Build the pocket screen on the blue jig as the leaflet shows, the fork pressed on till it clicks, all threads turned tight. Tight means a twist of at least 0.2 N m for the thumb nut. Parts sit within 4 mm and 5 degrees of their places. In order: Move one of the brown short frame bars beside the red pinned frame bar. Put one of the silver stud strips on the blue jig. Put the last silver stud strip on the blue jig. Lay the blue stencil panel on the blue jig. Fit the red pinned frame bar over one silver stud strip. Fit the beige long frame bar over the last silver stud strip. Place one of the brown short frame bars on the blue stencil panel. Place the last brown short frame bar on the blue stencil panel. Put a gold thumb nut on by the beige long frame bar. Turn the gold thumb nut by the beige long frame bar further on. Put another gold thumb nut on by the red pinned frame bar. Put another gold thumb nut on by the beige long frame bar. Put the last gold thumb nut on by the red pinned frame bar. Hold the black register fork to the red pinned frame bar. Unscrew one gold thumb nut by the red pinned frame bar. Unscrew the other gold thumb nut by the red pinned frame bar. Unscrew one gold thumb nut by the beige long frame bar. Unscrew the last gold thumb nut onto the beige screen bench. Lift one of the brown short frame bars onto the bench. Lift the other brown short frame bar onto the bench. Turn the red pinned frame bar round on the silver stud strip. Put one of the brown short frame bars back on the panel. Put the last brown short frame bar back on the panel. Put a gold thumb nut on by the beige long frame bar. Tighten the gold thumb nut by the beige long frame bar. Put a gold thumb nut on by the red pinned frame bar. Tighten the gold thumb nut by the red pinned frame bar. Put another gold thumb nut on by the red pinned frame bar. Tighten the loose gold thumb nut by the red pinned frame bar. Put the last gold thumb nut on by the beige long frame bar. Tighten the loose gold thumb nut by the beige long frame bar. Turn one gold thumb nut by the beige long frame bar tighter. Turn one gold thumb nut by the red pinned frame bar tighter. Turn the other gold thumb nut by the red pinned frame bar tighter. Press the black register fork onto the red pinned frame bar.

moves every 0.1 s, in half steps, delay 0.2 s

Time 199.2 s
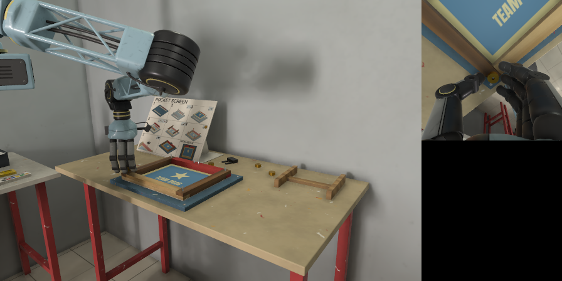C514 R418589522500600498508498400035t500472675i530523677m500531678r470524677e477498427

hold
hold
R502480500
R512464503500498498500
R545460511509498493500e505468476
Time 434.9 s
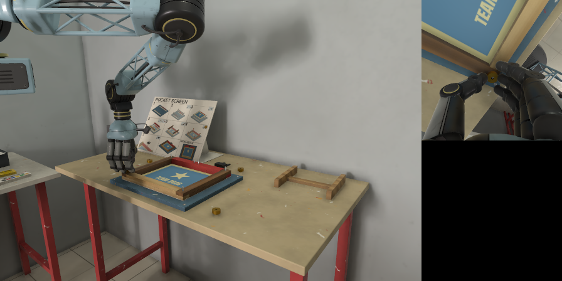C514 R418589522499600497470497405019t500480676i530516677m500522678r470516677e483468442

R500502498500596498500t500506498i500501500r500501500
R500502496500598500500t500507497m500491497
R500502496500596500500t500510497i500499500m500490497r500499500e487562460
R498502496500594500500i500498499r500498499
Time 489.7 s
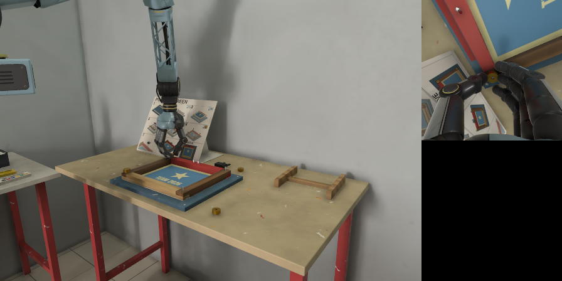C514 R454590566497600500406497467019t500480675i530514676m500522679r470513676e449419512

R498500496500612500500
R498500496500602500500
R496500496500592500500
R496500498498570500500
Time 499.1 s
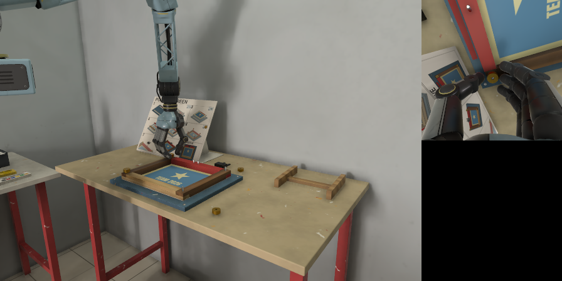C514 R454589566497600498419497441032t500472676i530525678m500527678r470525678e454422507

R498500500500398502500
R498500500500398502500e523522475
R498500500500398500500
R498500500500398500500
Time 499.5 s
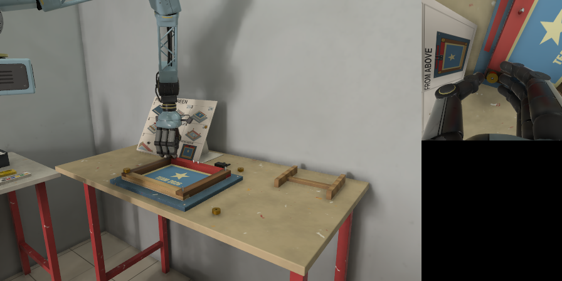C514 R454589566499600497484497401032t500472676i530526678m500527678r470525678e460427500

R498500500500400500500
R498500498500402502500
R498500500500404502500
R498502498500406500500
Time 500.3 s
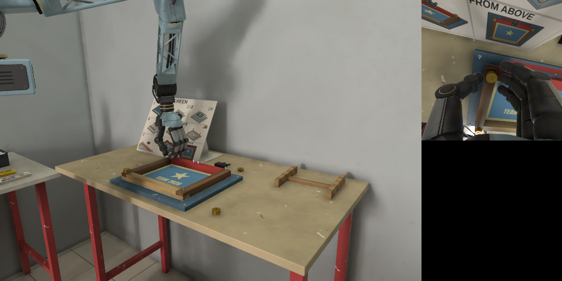C514 R453590566503600498591496459032t500472676i530526678m500527678r470525678e466433493

R500500498500410502500
R500502496500410500500
R500500498500412500500
R500500498500414500500
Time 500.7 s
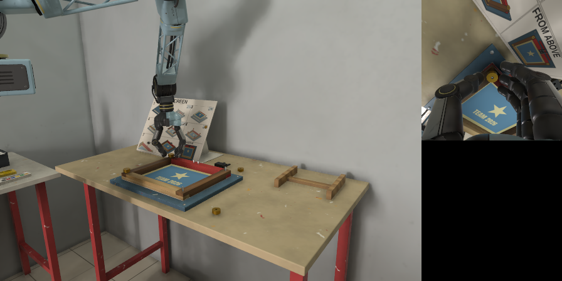C514 R453589566503600500598497521032t500472676i530526678m500527678r470525678e469436488

R500502498500418502500
R500502498500444502500
R500502500500476500500
hold
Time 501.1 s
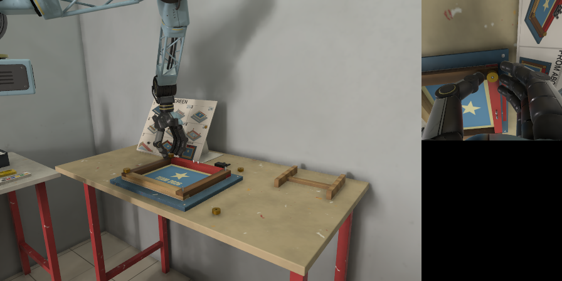C514 R453590565502600502568497573032t500472676i530526678m500527678r470525678e471438485

hold
hold
R500498500500520500500t500503500i500498500m500496500r500497500
R500498500500542500500t500505500i500496500m500494500r500495500e490484515
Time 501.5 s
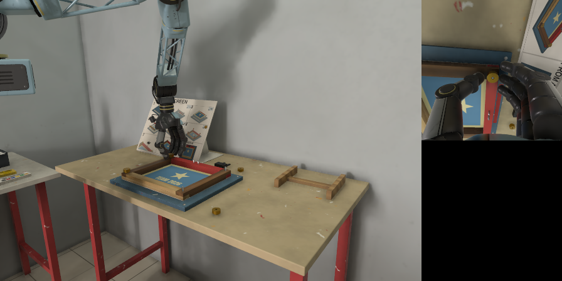C514 R453590565502600502560497580031t500472676i530526678m500527678r470525678e472439484

R500500502500564500500e483474526
R498500502500576500500t500505500i500496500m500494500r500495500
R498500502500584500500t500504500i500496500m500499499
R500500500500588500500t500501500i500501500m500498499r500500499
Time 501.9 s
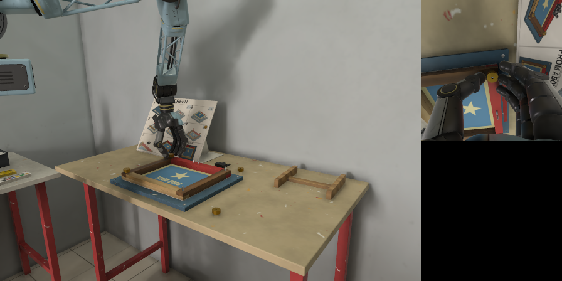C514 R453590566503600501582497557024t500476676i530522678m500523679r470521678e469435489

R500500500500590498500t500504498i500499500m500495498r500499499
R500498500500590498500t500509497i500497499m500492498r500497499
R500498502500590498500t500512495i500495498m500491497r500495498e483482524
R502498502500592500500t500511496r500496499
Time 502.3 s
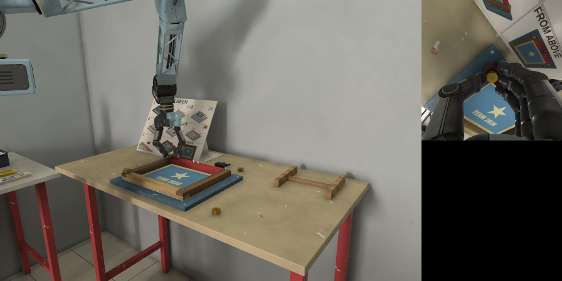C514 R453590566503600500600497506023t500477676i530521678m500523679r470519677e467433492

R504498502500594500500t500511496i500497499m500489497r500496499
R502498500500596500500r500498500e481482524
R502498500500596498500
R504498500500598498500m500490497
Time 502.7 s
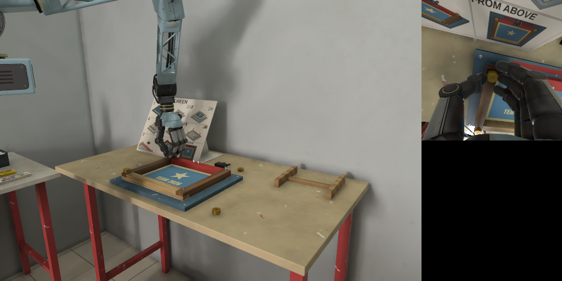C514 R453590566502600498578497438021t500479675i530516676m500523679r470514676e463430497

R504498498500600500500i500499500m500489497r500499500
R504498498500602500500
R504498496500602498500
R504498496500604498500t500511496e470476529
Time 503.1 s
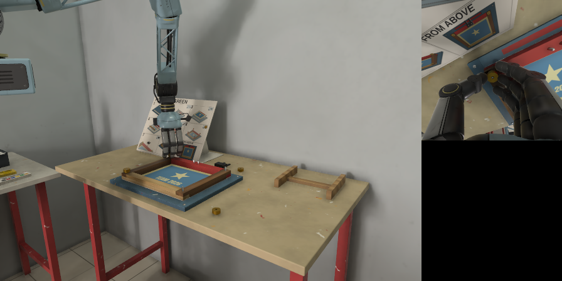C514 R453590567500600497529497404020t500479675i530516676m500523679r470514676e460427501

R504498496500606500500
R504498496500608500500
R505498495500612500500e466476532
R503498494500614500500
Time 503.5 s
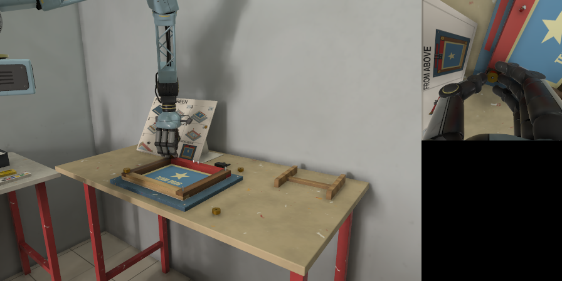C514 R453590567498600498458497409021t500479675i530515676m500523679r470513676e455423506

R503498494498616500500
R503498492498616500500
R501498494500620498500m500487496
R499500494500622498500
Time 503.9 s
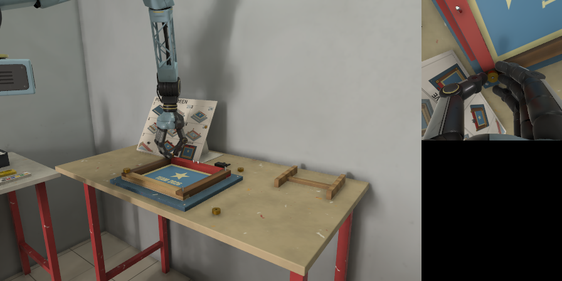C514 R454590566496600500403496477020t500480675i530515676m500524679r470513676e447418514

R498498496500616500500e451484543
R498498496500602500500
R496498496498592500500
R496500496498566500500
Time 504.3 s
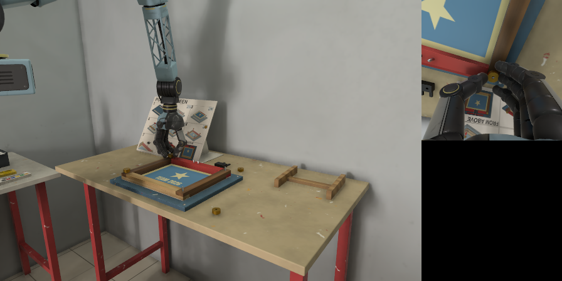C514 R454590566497600502412497548020t500480675i530515676m500524679r470513676e440415520

R498500498500532500500t500509497
hold
Rt500508497
hold
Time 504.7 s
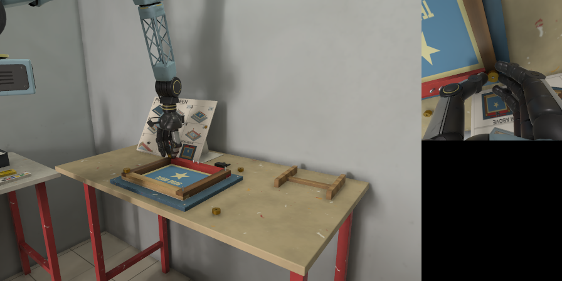C514 R454590566499600503444497583020t500480675i530515676m500524679r470513676e436414523

Rt500506498m500491497
Rt500502499m500497499
Rt500499500m500501500
Ri500501500r500501500
Rt500499500i500502500m500501500r500502500
Rt500499500
Rt500496500i500504500m500503500r500504500
Rt500492500i500508501m500505499r500510501
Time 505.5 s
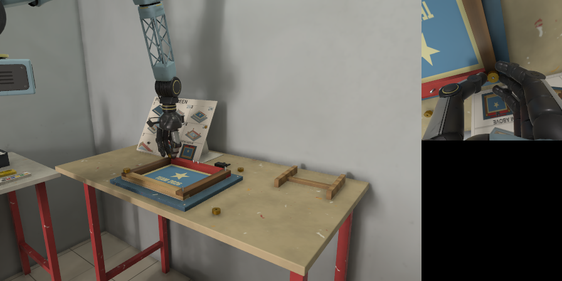C514 R454590565499600503444497583024t500478675i530516676m500526680r470514676e436414523

Rt500492500i500509502m500503499r500511502
Rt500495500i500508502m500500499r500509502
Rr500505501
Rr500503500
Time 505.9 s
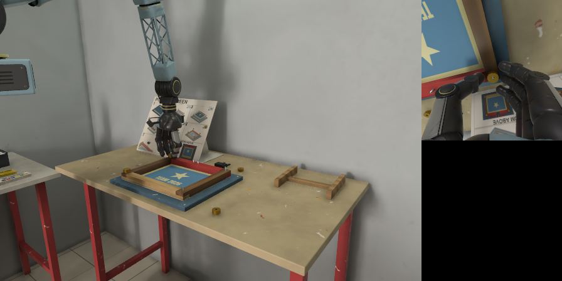C514 R454590565499600503444497583035t500472676i530524677m500529679r470523677e436414523

Rr500502500
Ri500501500
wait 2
R498484500e505488489
R498468500e509476477
R500444500e511460461
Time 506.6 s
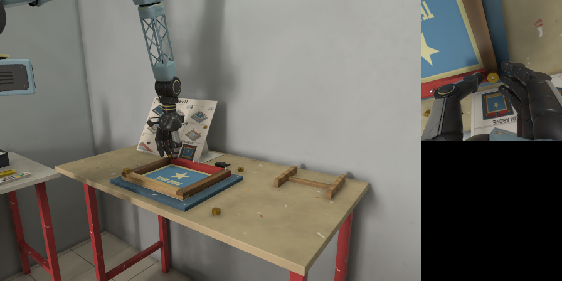C514 R454590565499600503444497583034t500471676i530527678m500528679r470527678e436414523

R500432498e512454451
R500426498e513450443
R500428498e515456443
R500444500e514468453
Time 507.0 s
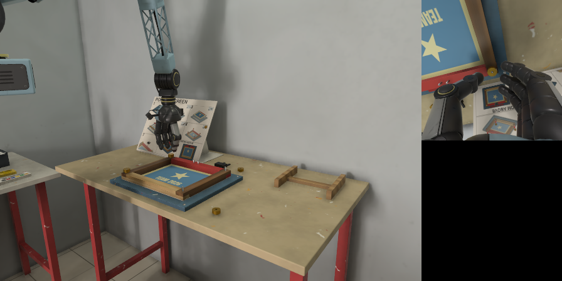C514 R454580565499600503444497583034t500471676i530527678m500528679r470527678e437407516

R502460500e512478467
R500482500e508492485
Re503498494
hold
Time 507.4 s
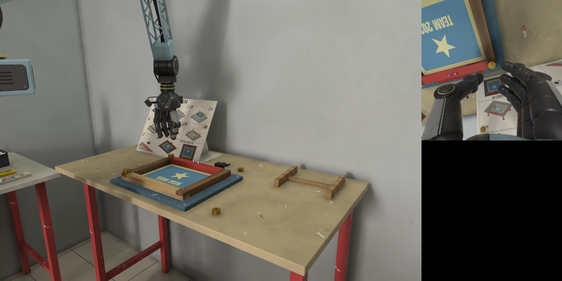C514 R454568565499600503444497583034t500471676i530527678m500528679r470527678e439399507

hold
hold
hold
R500502498
R500502496498496500500
